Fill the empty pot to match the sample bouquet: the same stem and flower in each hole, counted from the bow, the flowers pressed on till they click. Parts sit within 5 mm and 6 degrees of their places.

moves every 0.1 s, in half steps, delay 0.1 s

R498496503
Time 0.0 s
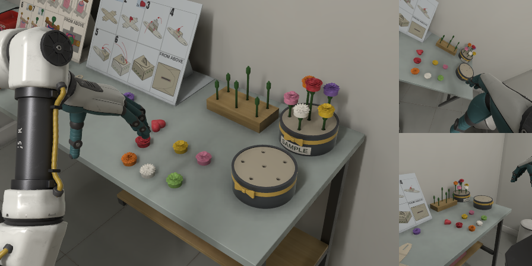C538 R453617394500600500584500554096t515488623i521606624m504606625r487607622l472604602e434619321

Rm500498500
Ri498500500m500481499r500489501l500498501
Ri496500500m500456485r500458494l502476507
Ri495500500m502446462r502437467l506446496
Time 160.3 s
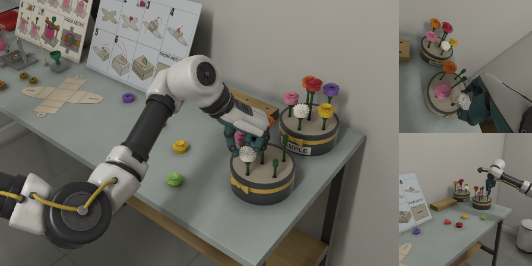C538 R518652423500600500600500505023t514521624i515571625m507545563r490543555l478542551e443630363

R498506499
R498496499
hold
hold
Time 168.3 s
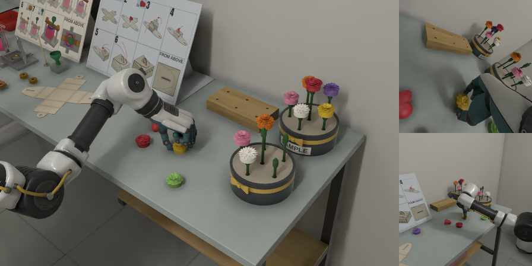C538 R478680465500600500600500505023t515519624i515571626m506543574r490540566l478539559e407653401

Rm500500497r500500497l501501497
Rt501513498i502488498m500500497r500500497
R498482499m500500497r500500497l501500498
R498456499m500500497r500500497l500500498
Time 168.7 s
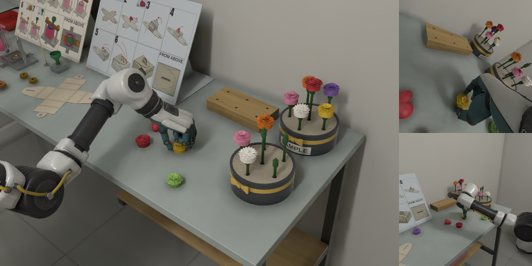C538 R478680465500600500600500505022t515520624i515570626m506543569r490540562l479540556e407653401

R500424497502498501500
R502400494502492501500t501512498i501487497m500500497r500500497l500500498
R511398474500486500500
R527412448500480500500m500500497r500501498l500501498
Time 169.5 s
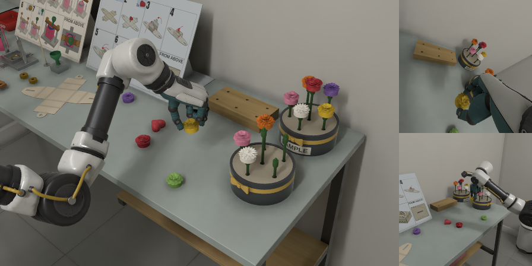C538 R489652450500600500597500524021t515521624i515570626m507543564r491541557l478541552e425646389

R572452426500474500500
R575452433500474500500m500501499r500501499
R580452436500474500500
R582452443500474500500
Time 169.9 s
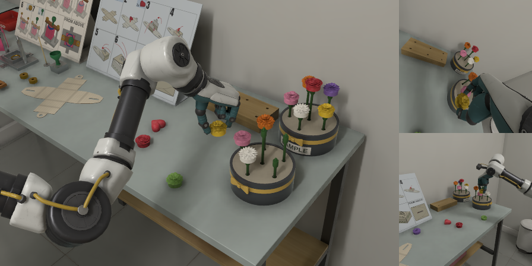C538 R505643435500600500591500541022t515520624i515570626m506545563r490542556l478542551e442631364

R586452448502474501500
R591454452502476501500
R592462457501478498500
R586482468501480498500
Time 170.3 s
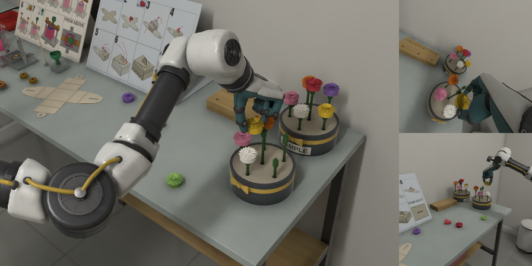C538 R523635425499600500582501557022t515520624i515570626m506545562r490542556l478542551e449615357

R572508478501482498500
R540546489498484499500
R513570495498488499500
R498568499
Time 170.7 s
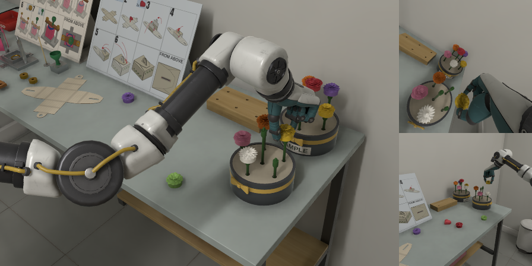C538 R536639421499600500575501566022t515520624i515570626m506545562r490542556l478542551e450613369

R496548499
R493524500
hold
hold
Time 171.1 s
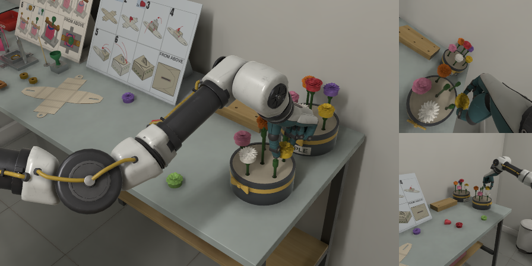C538 R536648421499600500574500568022t515520624i515570626m506545562r490542556l478542551e449616368

hold
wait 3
R495494497
hold
hold
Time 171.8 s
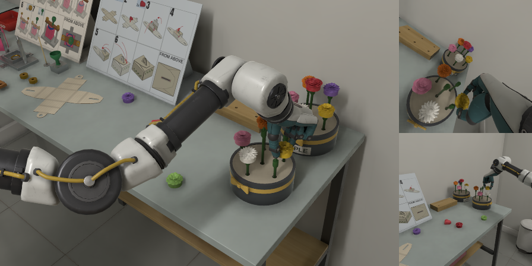C538 R536648421499600500574500567022t515520624i515570626m506545562r490542556l478542551e449617368

hold
R494496498
R491498499
R487500498
R485502497
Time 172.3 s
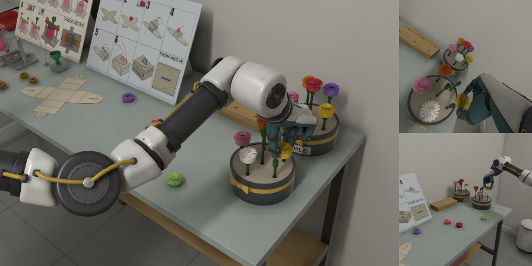C538 R536649421499600500574500567022t515520624i515570626m506545562r490542556l478542551e449617367

R485502497
R486502495
R485502497
R487502498
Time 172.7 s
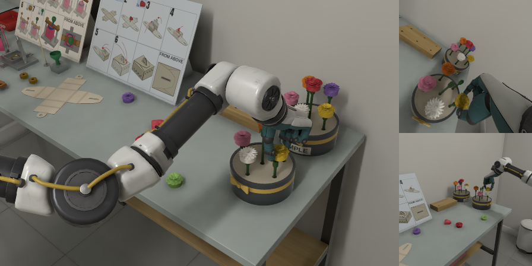C538 R533650420500600500574500567022t515520624i515570626m506545562r490542556l478542551e449617362

R491502499
hold
R497502498
R497502498
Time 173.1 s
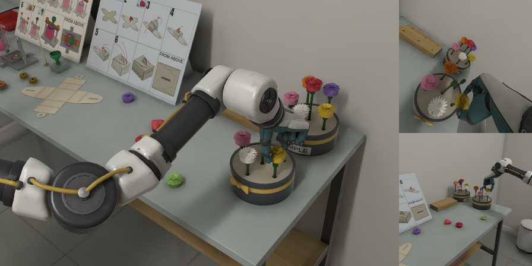C538 R532651420500600500574500567022t515520624i515570626m506545562r490542556l478542551e449617360

hold
R496502499
R496504499
R497508498
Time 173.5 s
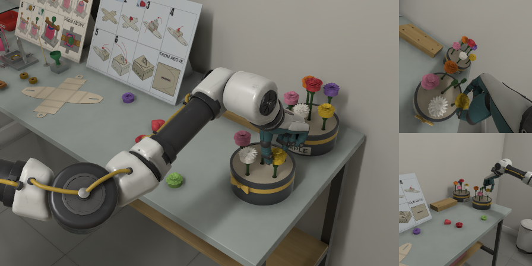C538 R532652420499600500574500567022t515520624i515570626m506545562r490542556l478542551e449618360

R497506498
R496496499
R496494499
hold
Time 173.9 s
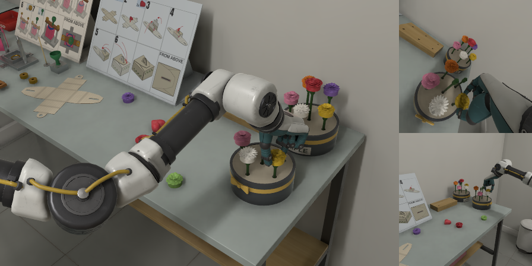C538 R532653420500600500574500567023t515520624i515570625m506545562r490542556l478542551e448618360

hold
hold
hold
Rt500510498i501490498r500501500
R497494498t500504499i500496499
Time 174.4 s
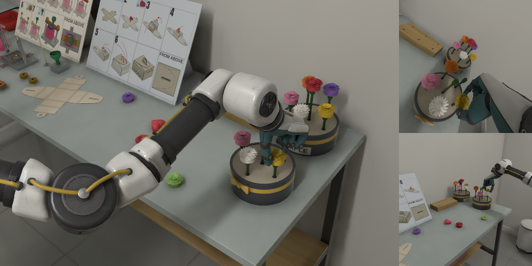C538 R532653420499600500574500567023t515520624i515570625m506545562r490542556l478542551e448618360

R497490498t500499500i500501500r500499500
R497484498t500498500i500503500r500499500
R496470499t500496500i500504500
R494462498
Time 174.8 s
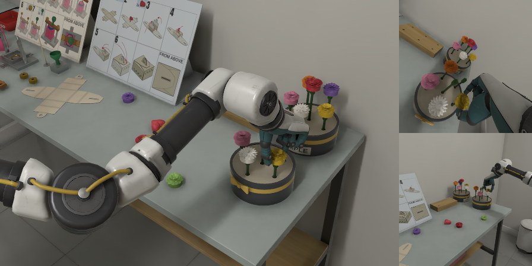C538 R532652420499600500574500567025t515518624i515572625m506545562r490542556l478542551e449618360

R495470497t500499500i500503500m500499503r500499502l500499501
Rm500499506r500498503l500500503
Rr500499506l501498505
Rt500501500m500500506r500500504l500499503
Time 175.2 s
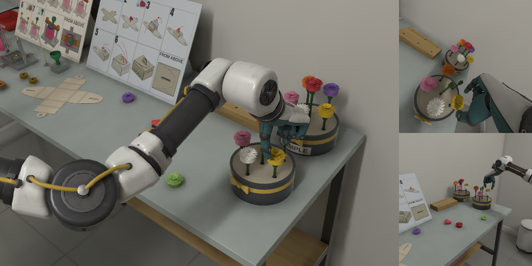C538 R532647420500600500574500567029t515516624i515576625m506544565r490540558l478541553e449616360

Rm500500506r500500503l501498503
Rt500512500i500489500m500499506r500500504l500499504
R496496499t501509499i501490499m500500502l501500503
R496498499t500503500i500496500m500500501l500500502
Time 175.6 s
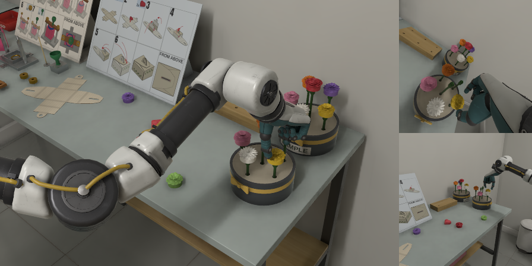C538 R532647420499600500574500567024t515519624i515574626m507544573r490540563l479539558e449616360

Rt500503500i500496500
hold
Rt500504500
Rt501509498i502490498
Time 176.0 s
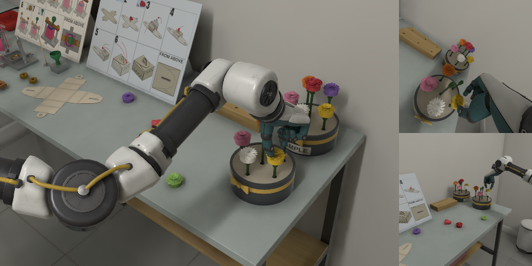C538 R532647420499600500574500567014t515526624i515566625m507543574r490540566l478539559e449616360

Rt502520494i504479493m500500497r500500497l501500498
Rt500499500i500502500m500500501r500500501l501500500
Rt499493502i498510502m500500501r500500501l500500501
Ri497512503l500500501
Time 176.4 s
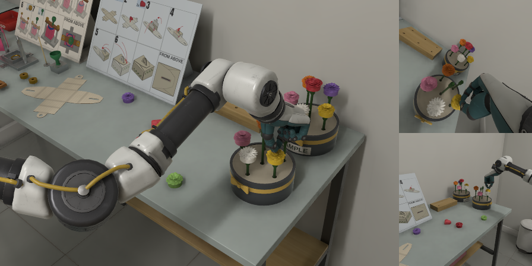C538 R532647420499600500574500567000t516538621i518553622m507544573r490540564l479539558e449616360

R496498499
hold
R496500499
hold
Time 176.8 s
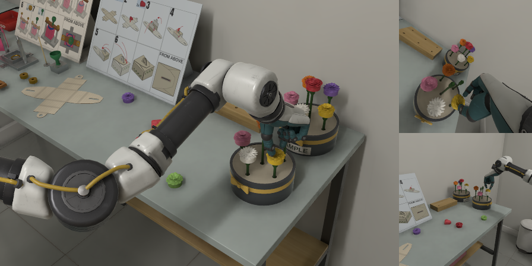C538 R532648420499600500574500567010t515529624i515564625m507544574r490540566l479539560e449616360

R495500497
R495502497
R497504498
R496506499
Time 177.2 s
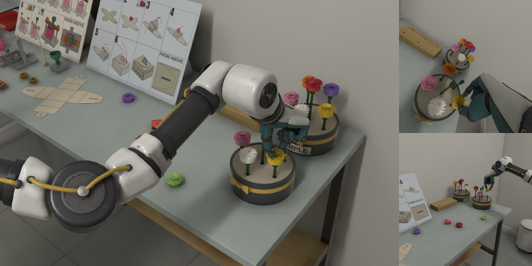C538 R532649420499600500574500567010t515529624i515564625m507544574r490540566l479539560e449616359

R496506499
R496506499
R497508498
R497512498
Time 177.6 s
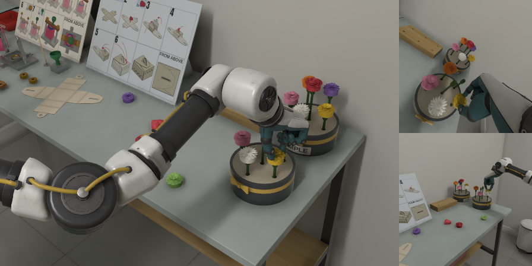C538 R532650420500600500574500567010t515529624i515565625m507544574r490540566l479539560e449617359

R496496499500500500500
R497494500
hold
hold
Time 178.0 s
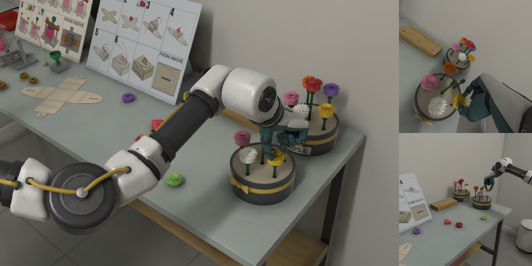C538 R532650420500600500574500567011t515529624i515565625m507544574r490540566l479539560e449617359

R494496498
hold
hold
R497468498t500493500i500506500
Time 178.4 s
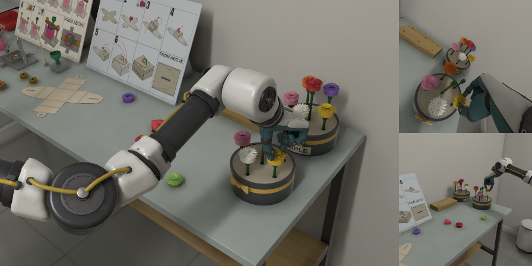C538 R532650420500600500574500567011t515529624i515565625m507544574r490540566l479539560e449617359

R494438501500498500500t501480500i501520500
R479420519501496498500t500482500i500518500
R458432541500494500500t500490500i500510500
R439462565500490500500i500501500
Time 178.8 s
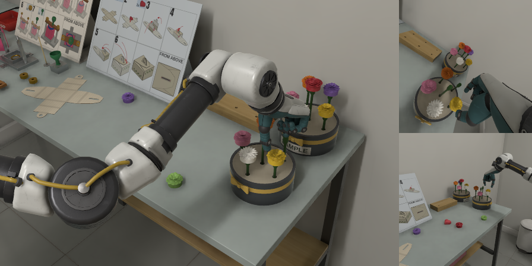C538 R531641422500600500573500568034t515513625i515581625m507544574r490540566l479539560e450614360

R426494580500490500500i500499500
R421514586500490500500
R420516588500488500500
R420514588500488500500
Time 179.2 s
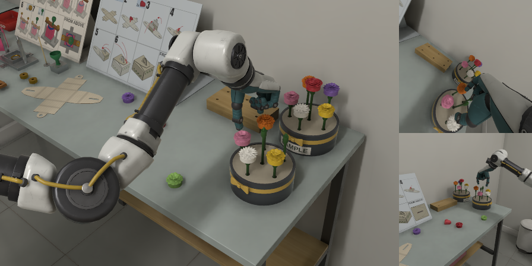C538 R518638436500600500568500573037t515511624i515582625m507544574r490540566l479539560e448620367

R418514587500488500500
R418514587500488500500
R420514588500488500500
R419514590500486500500
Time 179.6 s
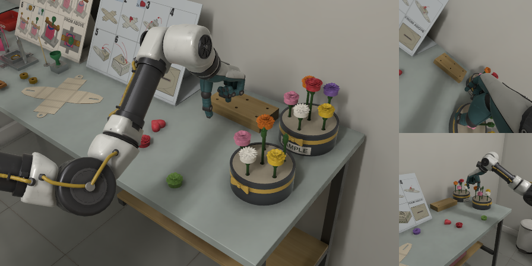C538 R502642454500600500562500579037t515511624i515582625m507544574r490540566l479539560e441630381

R420516588500486500500
R421516586500488500500
R420514588500488500500
R418514587500488500500
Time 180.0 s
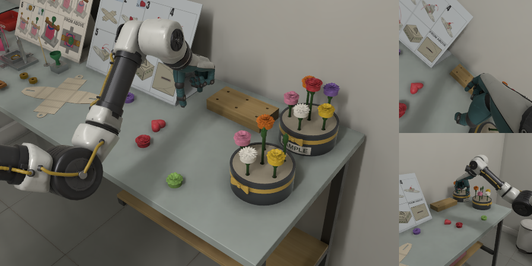C538 R486646473500600500555500584037t515511624i515582625m507544574r490540566l479539560e429637398

R418514587500486500500
R421516586500486500500
R421514586500488500500
R420514588501488498500
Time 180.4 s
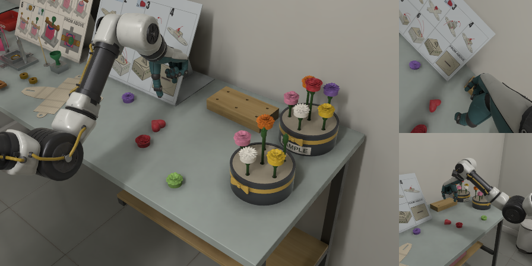C538 R470649490500600500547500589037t515511624i515582625m507544574r490540566l479539560e416638413

R420514588501488498500
R421514586500488500500
R420514588500488500500
R421516586501490498500
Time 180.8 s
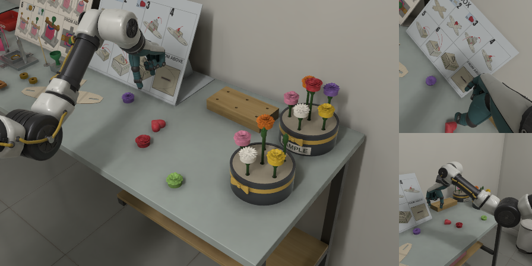C538 R454653508500600500539500592037t515511624i515582625m507544574r490540566l479539560e404634426

R422520585503490500500
R436538565502492501500
R455556546500492500500
R477564523
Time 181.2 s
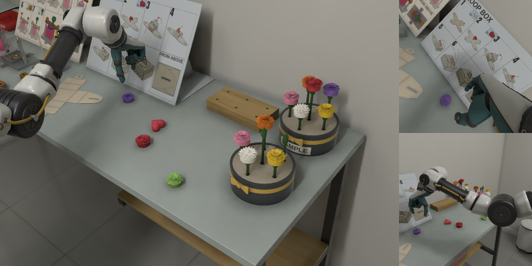C538 R439658525500600500532500595037t515511624i515582625m507544574r490540566l479539560e394627435

R490552507
R497530498503500500500
hold
hold
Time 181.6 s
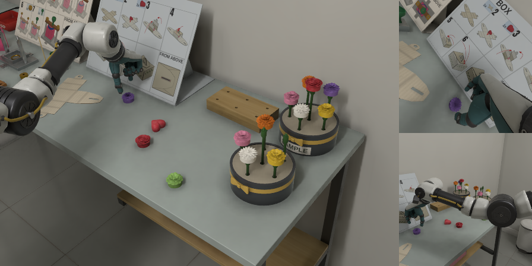C538 R436670528500600500530500595037t515511624i515582625m507544574r490540566l479539560e393627435

hold
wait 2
R501496498
hold
hold
